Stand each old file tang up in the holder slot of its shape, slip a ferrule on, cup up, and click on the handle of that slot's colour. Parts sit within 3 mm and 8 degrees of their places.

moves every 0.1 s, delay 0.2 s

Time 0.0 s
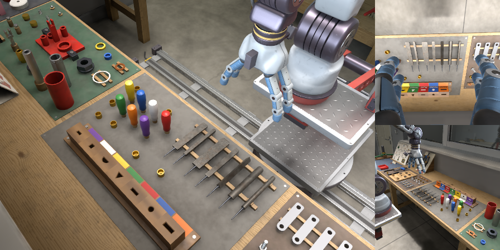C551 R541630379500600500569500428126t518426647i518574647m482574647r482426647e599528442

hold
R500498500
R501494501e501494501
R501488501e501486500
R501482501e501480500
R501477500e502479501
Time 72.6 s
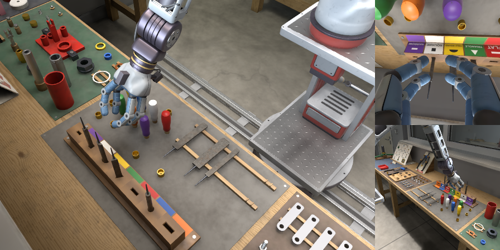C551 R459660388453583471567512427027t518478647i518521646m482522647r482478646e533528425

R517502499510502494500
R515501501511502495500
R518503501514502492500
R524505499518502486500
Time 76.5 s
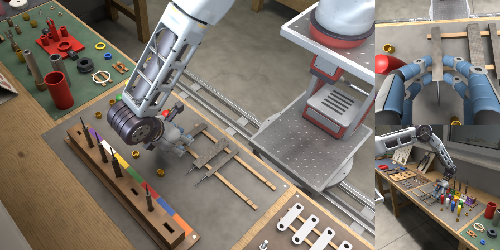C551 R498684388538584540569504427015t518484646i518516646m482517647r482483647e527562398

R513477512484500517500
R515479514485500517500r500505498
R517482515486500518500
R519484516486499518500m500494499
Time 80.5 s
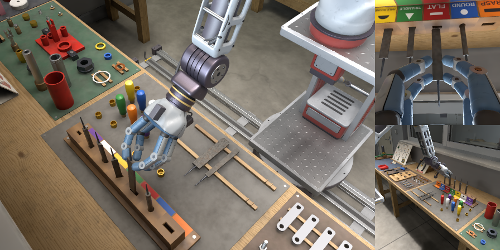C551 R476652350442564449566500425015t518484646i518516646m482517647r482484647e544528405

hold
hold
Rr500510496
Rm500489495
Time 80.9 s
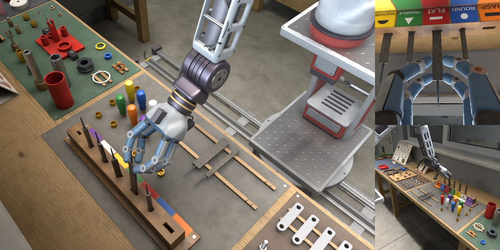C551 R477654349442564449566500425015t518484646i518516646m482516647r482484647e543529404

R499500499
R498501499r500511496
R497504498
R496508496
R496513496
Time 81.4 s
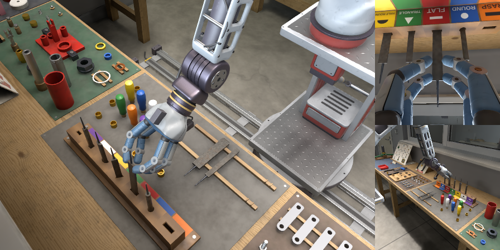C551 R476655349442564449566500425015t518484646i518516646m482516646r482483647e543530404

R498519498
R499520499t500496500i500504500m500494496r500507496
R500515499t500493500i500507500m500498497r500503496
R501508500t500493500i500507501m500500498r500501497
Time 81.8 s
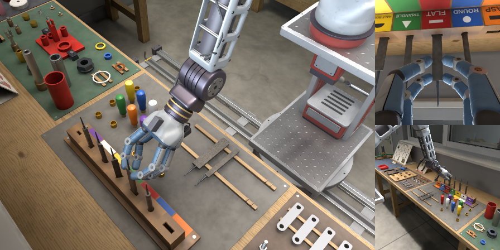C551 R475660348442564449566500425015t518484646i518516646m482516646r482483647e540534402

Rm500500498r500500498
Ri500502500m500501499r500499499
Rm500502500r500498500
Rm500503501r500497501
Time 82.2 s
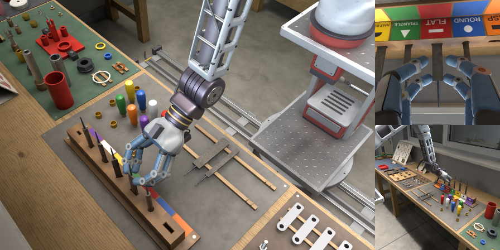C551 R475665348442564449566500425029t518477647i518523647m482518645r482483644e539538401

Rm500504502r500496502
Rm500504502r500496502
hold
Rr500498501
R502498502
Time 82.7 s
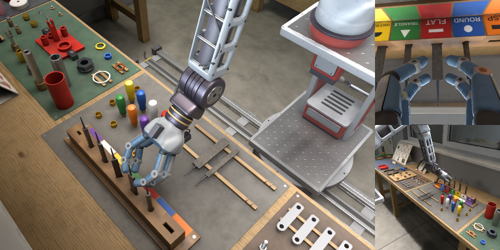C551 R475665348442564449566500425030t518476647i518523646m482523646r482478646e539538401

R506494506501500499500
R516490513506500494500t500499500i500502500m500502500r500498500
R528487521513500487500
R535489524520500480500t500499500
R535497524525500475500
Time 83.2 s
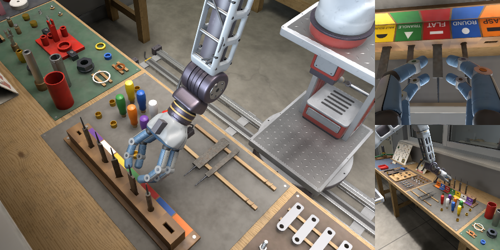C551 R478663351444567451566500425031t518476647i518523646m482523646r482476647e541534402

R533504522527499472500
R530508519528499470500
R528511515528500469500
R525516514529500468500
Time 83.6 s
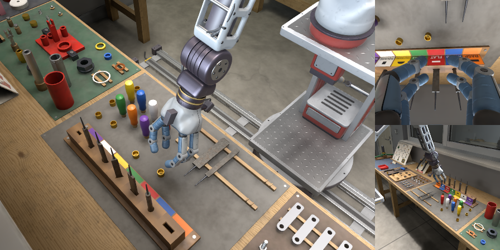C551 R494662362472594479567503426033t518475647i518525646m482525646r482475647e549523405

R523521513529500467500
R521527511528500468500
R518530509524500471500
R511526506517500479500
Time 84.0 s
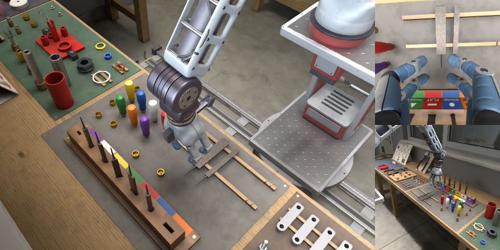C551 R507669370523594525569502428033t518475647i518525646m482525646r482475647e539545394

R506518503510501488500
R503508501
R501503500501500499500
hold
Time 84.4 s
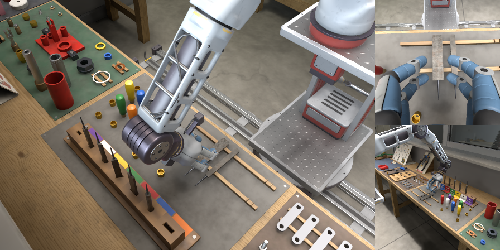C551 R512678373545578543569500427033t518475647i518525646m482525646r482475647e534563389

hold
R499505500
R499510500
R499517500
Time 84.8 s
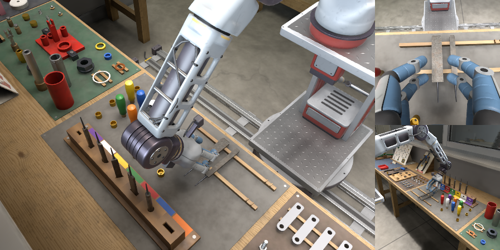C551 R512678373546577544569500427033t518475647i518525646m482525646r482475647e533564388

R500520500500499500500t500502500i500499500m500499500r500502500
R500516500t500505500i500495500m500495500r500505500
R500509500t500505500r500505500
Rt500504500i500495500m500495500r500505500
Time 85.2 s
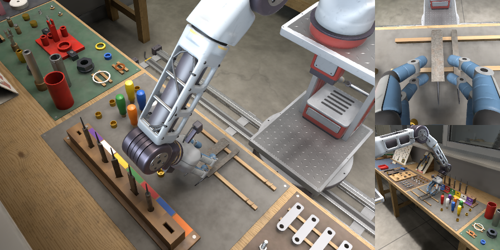C551 R512686373546577545569500428032t518476647i518525646m482524646r482476647e532571387

R500501500t500502499i500497499m500497499r500503499
Rt500506498i500492497m500492497r500509497
Rt500510496i500486495m500485494r500516494
Rt500511496i500484494m500481493r500519492
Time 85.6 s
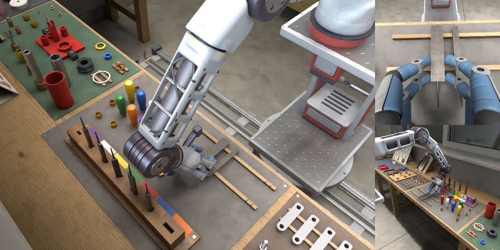C551 R512687373546577544569500428022t518481646i518519646m482521647r482480647e532571387

R500500500i500489496m500482494r500518493
Rt500492504i500511505m500499501r500501501
Rt500490504
Rm500498501
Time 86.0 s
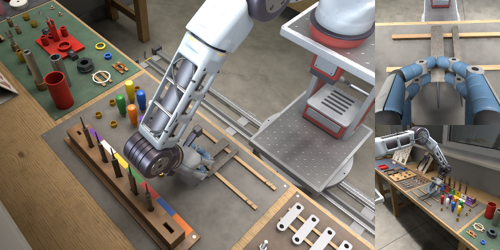C551 R512687373546577544569500428000t518492642i518505641m482519646r482481646e532571387

R500499500499500501500
R501497501498500502500
R502491502495500505500m500496499r500503499
R504484504491500509500r500504499
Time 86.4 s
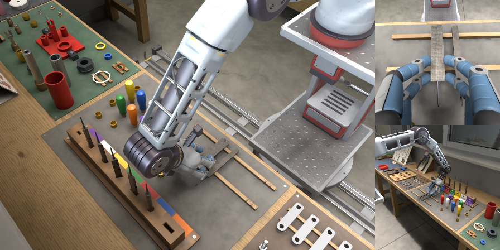C551 R512687373545577544569500428019t518482646i518518647m482520648r482480647e532571387

R506478506488500513500m500496499
R509476509486500515500m500495499
R512475511484500516500m500495498r500505498
R514476513484500517500m500495498
